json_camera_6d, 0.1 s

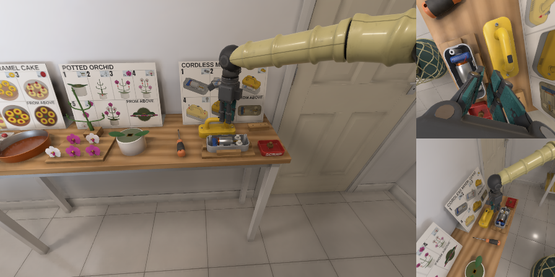R 79 -90 754, -1 79 61, 51 -52 68, 18. Camera 516, 0 -79 -61
{"arm": {"position": [0.079, -0.090, 0.754], "rotation": [-0.861, -0.315, 0.399, 0.509, -0.524, 0.683], "gripper": 0.018}}

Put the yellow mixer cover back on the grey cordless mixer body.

{"arm": {"position": [0.050, -0.117, 0.786], "rotation": [-0.984, -0.117, 0.136, 0.179, -0.606, 0.775], "gripper": 0.034}}
